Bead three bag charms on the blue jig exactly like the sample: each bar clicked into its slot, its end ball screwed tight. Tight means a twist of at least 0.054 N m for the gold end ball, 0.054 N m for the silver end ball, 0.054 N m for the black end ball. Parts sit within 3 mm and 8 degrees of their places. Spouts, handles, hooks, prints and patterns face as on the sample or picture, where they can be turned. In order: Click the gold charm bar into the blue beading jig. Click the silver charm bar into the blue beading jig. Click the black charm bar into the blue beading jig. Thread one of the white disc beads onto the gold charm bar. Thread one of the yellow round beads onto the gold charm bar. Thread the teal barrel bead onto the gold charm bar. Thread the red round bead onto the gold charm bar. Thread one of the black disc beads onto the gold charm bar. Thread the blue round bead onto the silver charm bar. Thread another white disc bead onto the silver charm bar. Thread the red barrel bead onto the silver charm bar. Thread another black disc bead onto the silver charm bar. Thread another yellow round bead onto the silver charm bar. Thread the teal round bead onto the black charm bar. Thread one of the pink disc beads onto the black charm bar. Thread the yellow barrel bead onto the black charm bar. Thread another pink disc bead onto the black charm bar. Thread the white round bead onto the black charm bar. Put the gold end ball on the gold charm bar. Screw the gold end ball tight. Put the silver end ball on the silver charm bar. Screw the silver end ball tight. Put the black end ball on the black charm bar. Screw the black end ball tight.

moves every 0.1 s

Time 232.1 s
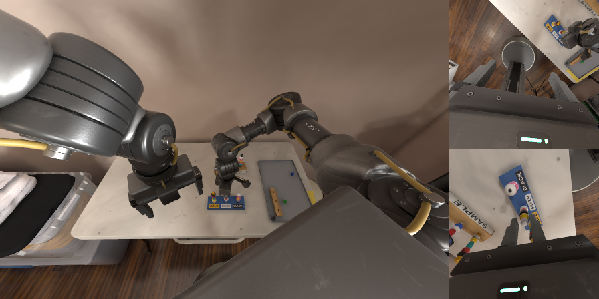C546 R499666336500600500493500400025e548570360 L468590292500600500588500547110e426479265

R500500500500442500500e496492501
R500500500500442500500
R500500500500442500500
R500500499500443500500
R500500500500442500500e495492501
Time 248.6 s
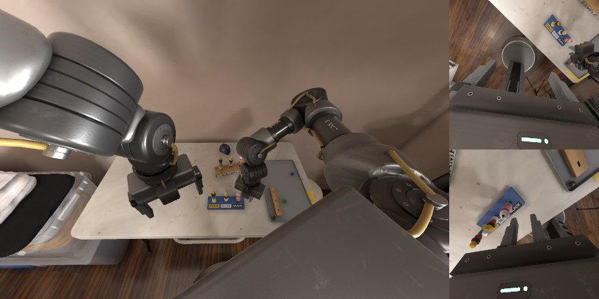C546 R523664328500600500590500456026e566567360 L468590292500600500588500547110e426479265

R513506496500479500500
R513507495500479500500
R513507496500479500500
R512507496500479500500
R512507496500479500500
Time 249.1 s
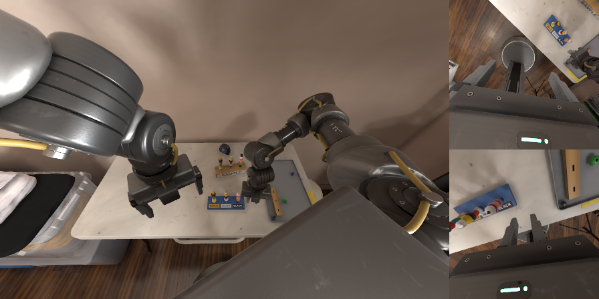C546 R529667326500600500600500491026e573570358 L468590292500600500588500547110e426479265

R512507495500479500500
R512507496500479500500
R512508495500479500500
R512508496500479500500
R512508496500479500500
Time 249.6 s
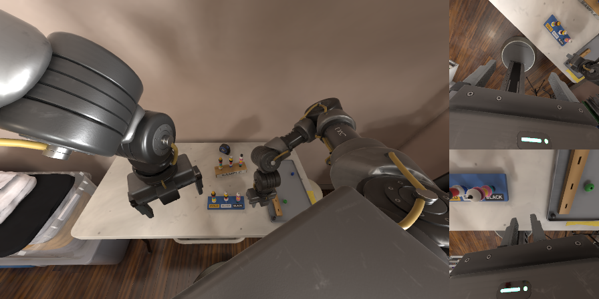C546 R535671324500600500596500527026e579573356 L468590292500600500588500547110e426479265

R513507496500479500500e511502495
R512507496501479500500
R512507496500479500500
R512508495500479500500
R512507496500479500500
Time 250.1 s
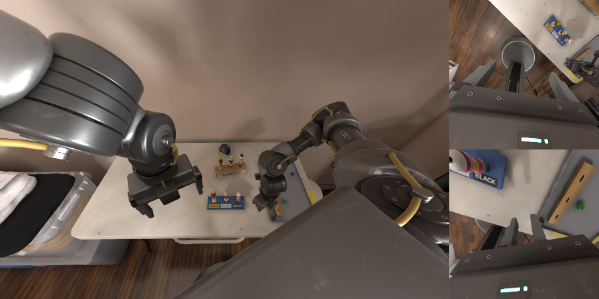C546 R541675322500600500581500559026e585575353 L468590292500600500588500547110e426479265

R512507496500479500500
R512507496500479500500
R512508496500479500500
R512507495500479500500
R512507495500479500500
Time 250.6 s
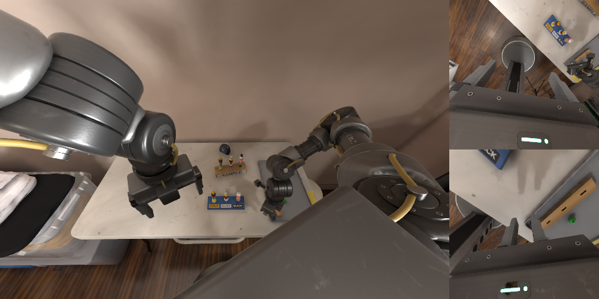C546 R547679320500600500555500584026e592577350 L468590292500600500588500547110e426479265

R512507496500479500500
R512508496500479500500
R512508496500479500500e513500494
R512508495500479501500e513500492
R512507496500479500500
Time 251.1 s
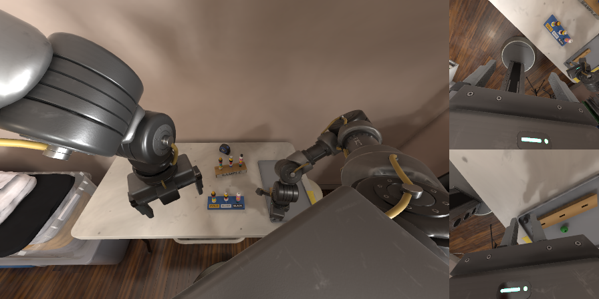C546 R552682318500600500525500597026e598578346 L468590292500600500588500547110e426479265

R510505497500483500500
hold
R502501499500497500500
hold
R500500500500500500500
R500500500500499500500
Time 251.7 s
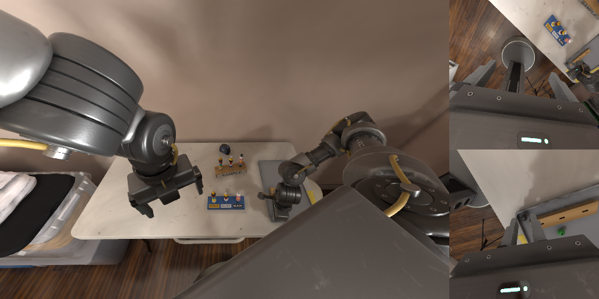C546 R555684317500600500510500600026e601579344 L468590292500600500588500547110e426479265

R504502499500493500500
R507504497500488500500
R507504497500490500500
hold
R500500500500499500500
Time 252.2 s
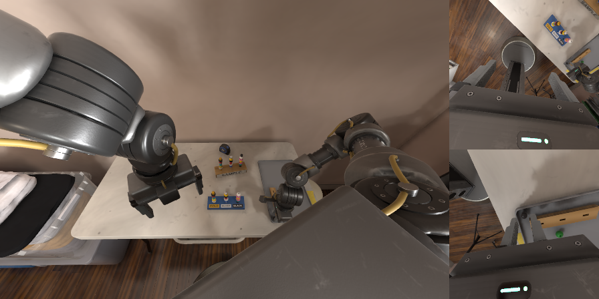C546 R557685317500600500498500600026e603579343 L468590292500600500588500547110e426479265

hold
R499500500
hold
R501501499
R500506499
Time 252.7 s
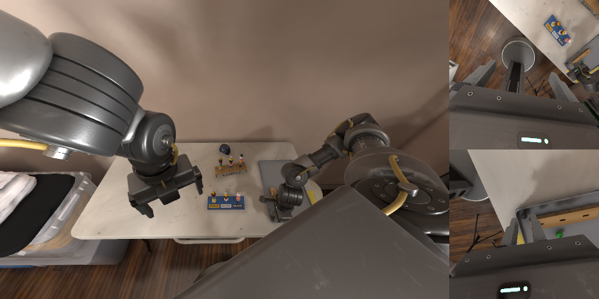C546 R557685317500600500497500600026e603579343 L468590292500600500588500547110e426479265

R500512499
R500514500
R500513501
R499508503
R499503505
